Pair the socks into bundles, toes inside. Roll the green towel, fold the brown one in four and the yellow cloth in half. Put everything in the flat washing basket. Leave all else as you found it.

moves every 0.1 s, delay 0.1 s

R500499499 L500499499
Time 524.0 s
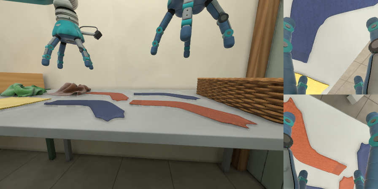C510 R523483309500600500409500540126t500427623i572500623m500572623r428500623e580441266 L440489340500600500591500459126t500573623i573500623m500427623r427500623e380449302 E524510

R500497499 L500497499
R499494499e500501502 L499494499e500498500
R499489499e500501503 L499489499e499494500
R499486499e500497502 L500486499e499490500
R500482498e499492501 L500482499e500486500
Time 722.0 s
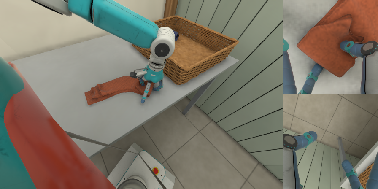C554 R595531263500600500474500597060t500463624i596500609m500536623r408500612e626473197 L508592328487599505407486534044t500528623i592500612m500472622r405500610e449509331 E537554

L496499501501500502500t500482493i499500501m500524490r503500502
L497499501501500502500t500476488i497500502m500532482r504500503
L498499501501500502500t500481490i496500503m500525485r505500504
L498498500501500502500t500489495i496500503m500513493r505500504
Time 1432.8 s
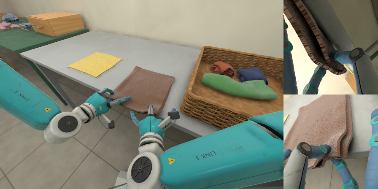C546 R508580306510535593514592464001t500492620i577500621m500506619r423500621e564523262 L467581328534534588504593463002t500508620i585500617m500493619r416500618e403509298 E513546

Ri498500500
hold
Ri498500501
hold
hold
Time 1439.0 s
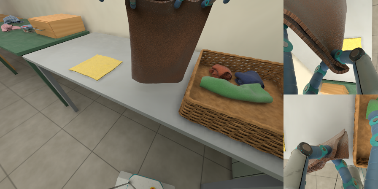C546 R541505346496593537524537410001t500493619i575500622m500507620r423500622e597464279 L494505342496593538496538407001t500509621i585500617m500495618r415500618e424449314 E513546

R501478499e499483500 L499479498e498491502
R501477500e499482500 L499478498e498490501
R501480500e499484500 L499481498e498491501
R501481499e499485500 L498482498e498491501
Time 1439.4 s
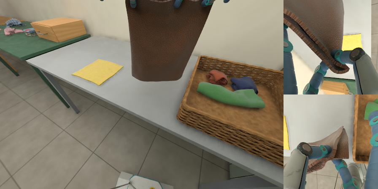C546 R541505346496593537523537410001t500493619i575500622m500507620r424500622e597465279 L494505342496592538496538407001t500509621i585500617m500495618r415500618e424454315 E513546

R501480500e499484500 L498481498e498490501
R501478500e499482500 L499479498e499489501
R501477500e499481500 L499478498e499489501
R501476499e499481500 L499477498e499490501
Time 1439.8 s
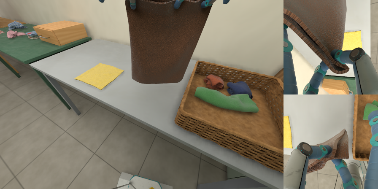C546 R541506347496593537523537410001t500493619i575500622m500507620r423500622e597467279 L494506342496592538496538407001t500509621i585500617m500495618r415500618e424458315 E513546

R501478499e499483500 L499479498e499492501
R501482500e499485500 L499483498e500494501
R501488500 L499489498e499500501
Re500496500 L498495498e500507500
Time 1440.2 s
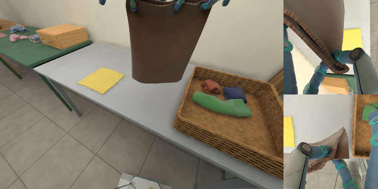C546 R541507347496593537523537410001t500493619i575500622m500507620r423500622e597470279 L494507342496592538496538407001t500509621i585500617m500495618r415500618e424464315 E513546

Le500508500
hold
hold
hold
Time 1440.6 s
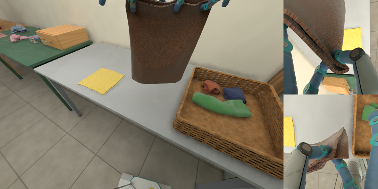C546 R541507346496593537524537410001t500493619i575500622m500507620r423500622e597469279 L494507342496592538496538407001t500509621i585500617m500495618r415500618e424466315 E513546

hold
E498499
R501498500 E485492
E468481
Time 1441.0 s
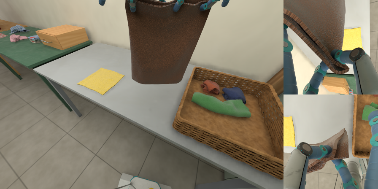C545 R539507347495593537525537410001t500493619i575500622m500507620r423500622e596469280 L492507342495592538498538407001t500509621i585500617m500495618r415500618e423466314 E512545

E458476
E466480
hold
hold
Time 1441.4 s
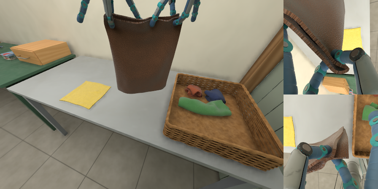C541 R522509350490593536537537415001t500493619i575500622m500507620r423500622e588470292 L477509339490592537510538408001t500509621i585500617m500495618r415500618e412468302 E504541

hold
hold
hold
hold
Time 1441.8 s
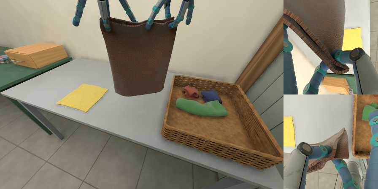C540 R520509351490593536538537415001t500493619i575500622m500507620r423500622e587471294 L475509339489592537512538408001t500509621i585500617m500495618r415500618e411468300 E503540

hold
hold
hold
hold
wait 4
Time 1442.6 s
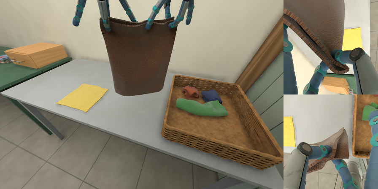C540 R520509351490593536538537415001t500493619i575500622m500507620r423500622e587471294 L475509339489592537512538408001t500509621i585500617m500495618r415500618e411468300 E503540

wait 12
B500500498
B502500489
B505500475
L501500499 B507499461
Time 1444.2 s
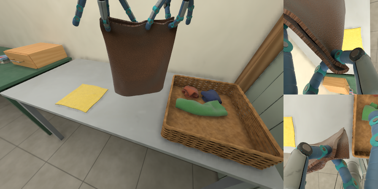C540 R520509351490593536538537415001t500493619i575500622m500507620r423500622e587471294 L475509339490592537512538408001t500509621i585500617m500495618r415500618e411468300 E503540

R503499501500502500500 B508498451
R503499501 B510496443
L500499499 B512494437
R502499501 B513492436
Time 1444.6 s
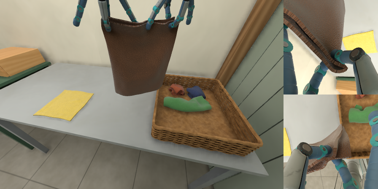C540 R521509351490593536538537415001t500493619i575500622m500507620r424500622e590471292 L475509339490592537512538408001t500509621i585500618m500495618r415500618e414468304 E503540

B513489439
R501499500 B514486443
B513483449
B512481457
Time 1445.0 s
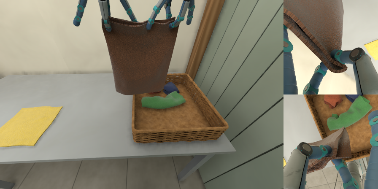C540 R521509351490593536538537415001t500493619i575500622m500507620r424500622e589471292 L475509339489592537512538408001t500509621i585500618m500495618r415500618e414468304 E503540

B510478465
L499499498500501500500 B509476475
R499498499 B508474481
B507473490
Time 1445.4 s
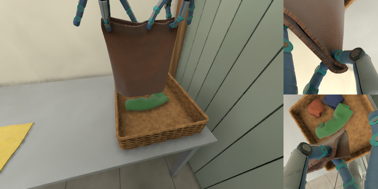C540 R521509351490593535538536415001t500493619i575500622m500507620r424500622e588471293 L475509339490593536512537408001t500509621i585500618m500495618r415500618e412468301 E503540

L498499497
B512472500
B526472499
B541473511
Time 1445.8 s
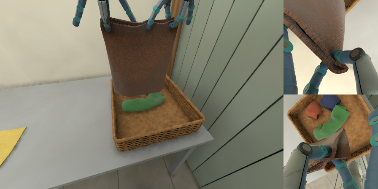C540 R521508351490593536538537415001t500493619i575500622m500507620r424500622e588471295 L475509339490592537512538408001t500509621i585500618m500495618r415500618e412468301 E503540

R501503510 L500503508 B551474518
B555475521
B552476522
L499496492 B543477523
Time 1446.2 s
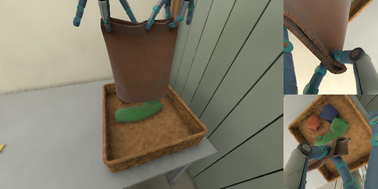C541 R521509351490593535538536415001t500493619i575500622m500507620r424500622e587470294 L475510339490593536512537408001t500509621i584500618m500495618r415500618e412468301 E503540

B530477524
hold
hold
hold
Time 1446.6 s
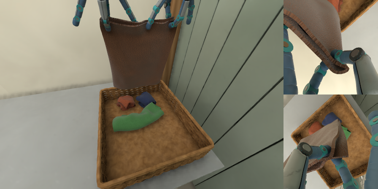C540 R521509351490593535538536415001t500493619i575500622m500507620r424500622e587470293 L475509338490593536512537408001t500509621i585500618m500495618r415500618e411468299 E503540

R502498498501501500500
hold
hold
hold
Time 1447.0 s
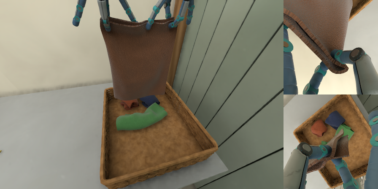C540 R521509351490593536538537415001t500493619i575500622m500507620r424500622e587471293 L475509339490593536512537408001t500509621i584500618m500495618r415500618e411468300 E503540

hold
hold
hold
R500499500500500500500 L500499500500500500500 B500500500
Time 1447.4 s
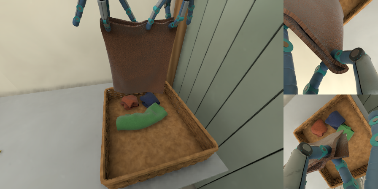C540 R521509351490593536538537415001t500493619i575500622m500507620r424500622e587471294 L475509339490593536512537408001t500509621i584500618m500495618r415500618e411468300 E503540

E499503
E496518
R499498498 L499498498 E491538
R498500502 L498500501 E488549
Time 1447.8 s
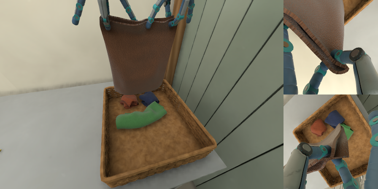C542 R520508351489593536539537416001t500493619i575500622m500507620r425500622e586470296 L474508339489593536513538408001t500509621i584500618m500495618r415500618e410467301 E502542

E490540
L499498497
hold
R502498498 L501498498
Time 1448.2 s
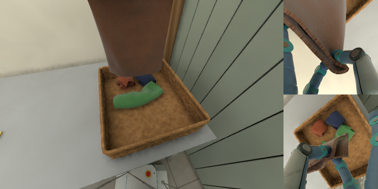C551 R514505354488593535542537417001t500493619i575500622m500507620r425500622e584467300 L469505339488593536517537409001t500509621i584500618m500495618r415500618e407464298 E500551

hold
hold
hold
hold
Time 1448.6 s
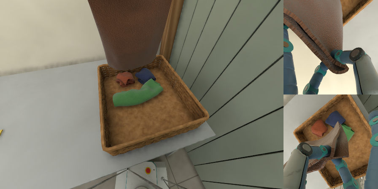C552 R514505354488593535542537417001t500493619i575500622m500507620r425500622e584467300 L469505340488593536517537409001t500509621i584500618m500495618r415500618e408464298 E500552

hold
hold
hold
hold
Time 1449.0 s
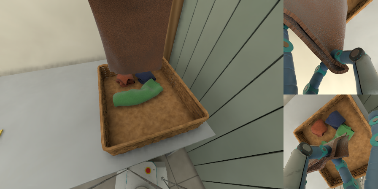C552 R514505354488593535542537417001t500493619i575500622m500507620r425500622e584467300 L469505340488593536517537409001t500509621i584500618m500495618r415500618e408464298 E500552

L500498498
hold
R501498499
hold
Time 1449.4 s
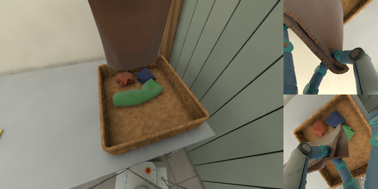C552 R514505354488593535542537417001t500493619i575500622m500507620r425500622e584467300 L469505340488593536517537409001t500509621i584500618m500495618r415500618e408464298 E500552

hold
hold
hold
hold
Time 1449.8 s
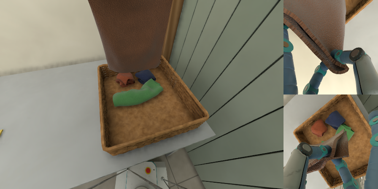C552 R515505354488593535542537417001t500493619i575500622m500507620r425500622e584467300 L469505340488593536517537409001t500509621i584500618m500495618r415500618e408464298 E500552

hold
hold
hold
hold
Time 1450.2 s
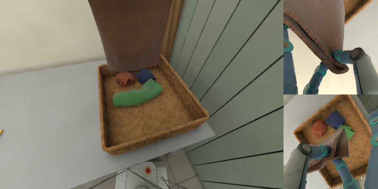C552 R515505354488593535542537417001t500493619i575500622m500507620r425500622e584467300 L469505340488593536517537409001t500509621i584500618m500495618r415500618e408464298 E500552

hold
hold
hold
hold
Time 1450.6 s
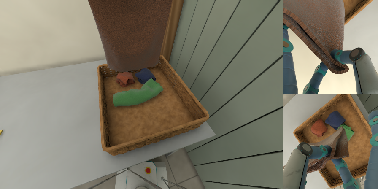C552 R515505354488593535542537417001t500493619i575500622m500507620r425500622e584467300 L470505340488593536517537409001t500509621i584500618m500495618r415500618e408464298 E500552

hold
hold
R500500499 L500500498
R500505499e499508500 L500505498e500516500
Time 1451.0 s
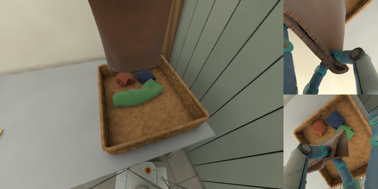C552 R515505354488593535542537417001t500493619i575500622m500507620r425500622e584467300 L470505340488593536517537409001t500509621i584500618m500495618r415500618e408464298 E500552

R500512499e499518500 L500513498e502530500
R500520499e499525500 L500521499e503537500
R500524500e500527500 L500525499e503539499
R500523499e500525500 L500523498e502536499
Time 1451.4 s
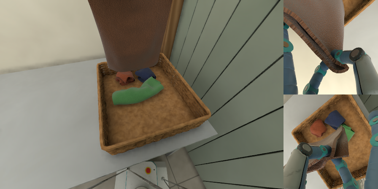C552 R514506354488593535542537417001t500493619i575500622m500507620r425500622e584468300 L470506340488593536517537409001t500509621i584500618m500495618r415500618e409470298 E500552

R500520499e500524500 L500520498e502532499
R501518499e500522500 L500519498e503530499
R501515499e500519500 L499515499e502525500
R500516499e500520500 L500516499e503528500
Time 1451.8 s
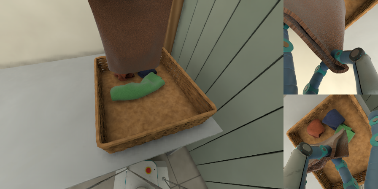C552 R515507354488593535543537417001t500493619i575500622m500507620r425500622e584470300 L470507340488593536517538409001t500509621i584500618m500495618r415500618e410476298 E500552

R500516499e499522500 L500517498e504532500
R500511499e499518500 L500512498e505528500
Le503517499
hold
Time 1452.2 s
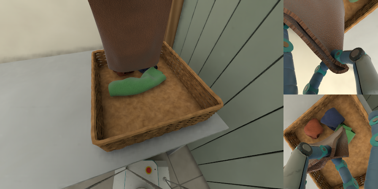C552 R514505354488593535543537417001t500493619i575500622m500507620r425500622e583469300 L470505340488593536517538409001t500509621i584500618m500495618r415500618e412480297 E500552

hold
hold
hold
hold
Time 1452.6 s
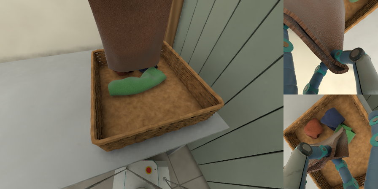C552 R514505354488593535543537417001t500493619i575500622m500507620r425500622e583470300 L470505340488593536517538409001t500509621i584500618m500495618r415500618e412480298 E500552

hold
hold
R501499498499500500500 L500498497499496499500e500496501
R502499497498500499500 L501499496499492497500e498493501
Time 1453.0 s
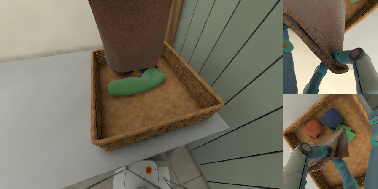C552 R514505354488593535543537417001t500493619i575500622m500507620r425500622e583470300 L470505340488593536518537409001t500509621i584500618m500495618r415500618e412480298 E500552

R503499496 L502499496499490495500e497491501
R503499495499500499500 L503499495499489495500e497490501
R504500495498499499500 L504499494499489496500e498490501
R504500494498499499500 L504499494499490496500e498490501
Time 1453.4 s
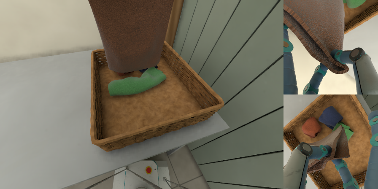C552 R516505353489594533543534417001t500493619i575500622m500507620r425500622e584469300 L470505338489594533532534412001t500509621i584500618m500495618r415500618e411476298 E500552

R505500493498500499500 L504500494499490495500e498489501
R505501493498499498500 L504500493499491496500e498488501
R505501492498499498500 L505500492498498498500e499488501
R506502491498499499500 L507501491497506501500e500488501
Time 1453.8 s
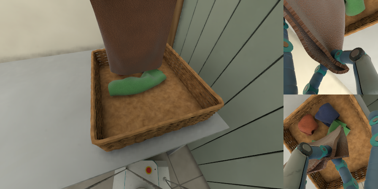C552 R518506350491595530545530416001t500493619i575500622m500507620r425500622e586470300 L473506335490595529547530417001t500509621i585500618m500495618r415500618e410470299 E500552

R508503490498499499500 L508503490497510502500e500485501
R509503489498498499500 L509503489497510502500e501486501
R508504489497498499500 L508504489497510502500e503494501
R506504489 L506504489497510502500m500523482
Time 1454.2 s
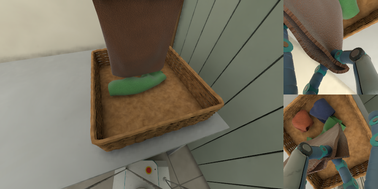C552 R521508347492596527547528416001t500493619i575500622m500507620r425500622e589471299 L475508332491596526537528411001t500509621i585500618m500495618r415500618e411465299 E500552

R504505489498499499500 L505505489497509501500
R503506490498499499500 L504507489497507501500
R503508490498499499500 L503508490498506501500
R503509491 L502509491498507501500
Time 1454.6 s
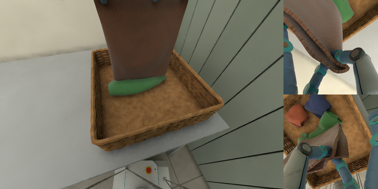C552 R523511342492597523549524416001t500493619i575500622m500507620r425500622e592473298 L478511327492597523523524406001t500509621i585500618m500495618r415500618e412467299 E500552

R503509491498500499500 L502509491498507501500
R503509491 L502509490498506501500
R503508492499500499500 L502508491498506501500
R503507493499500499500 L502507491497506501500
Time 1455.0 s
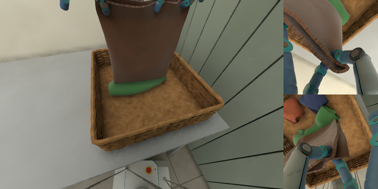C552 R524516338493598521550521416001t500493619i575500622m500507620r424500622e593475297 L479516324493598521514522403001t500509621i585500618m500495618r415500618e412470299 E500552

R503506493498500499500 L501507491498505501500
R504505493 L501506491498504500500
R504504494499500500500 L501505491
R504504495 L502505491499503501500
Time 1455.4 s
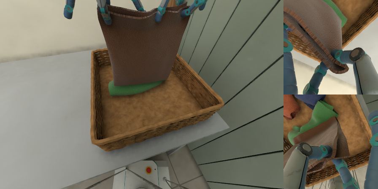C552 R525519335494598519551519416001t500493619i575500622m500507620r424500622e595477296 L480519321494598518509519402001t500509621i585500617m500495618r415500618e412471299 E500552

R504504494499500499500 L502505491499503501500
R504503494m500474478 L501504491498503500500
R503503494 L501504490498503500500
R504503494499501499500 L501504490498503500500
